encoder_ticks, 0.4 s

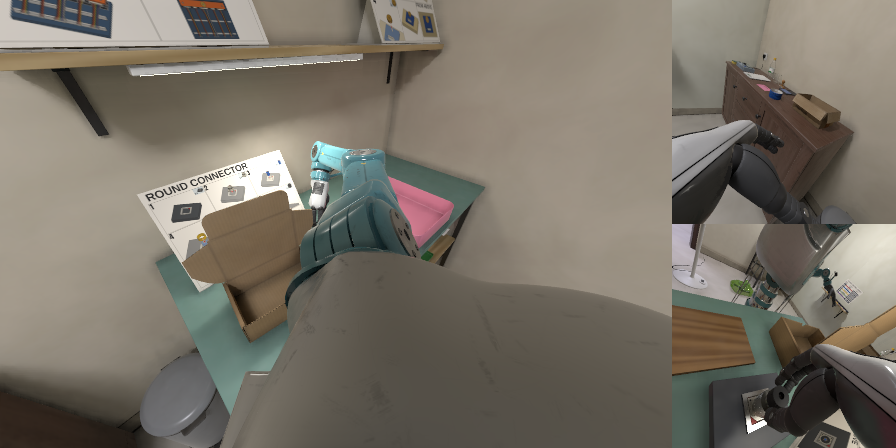R joints -29 77 31 39 -65 105 43, 184 -678 83, 0 0 -100, 18 98 0, 31, tips 15 24 124, 24 70 125, 7 70 125. L joints -11 17 8 144 32 -63 65, 415 194 145, 38 -77 -52, -86 -50 11, 96, tips 15 12 123, 21 -106 124, 4 -106 125. Torso joints 277. Base. Head -86 39. Camera 86 -85 563, 6 -77 -63, -100 -8 0
1714,2927,2400,2493,1303,3245,2533,31,15,24,124,24,70,125,7,70,125,1918,2239,2141,3685,2417,1331,2791,96,15,12,123,21,-106,124,4,-106,125,277,0,0,2048,1075,2496

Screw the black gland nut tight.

2029,2985,2004,2513,1184,3312,2197,31,15,24,124,24,70,125,7,70,125,1918,2239,2141,3684,2418,1332,2791,96,15,12,123,21,-106,124,4,-106,125,277,0,0,2048,1075,2496
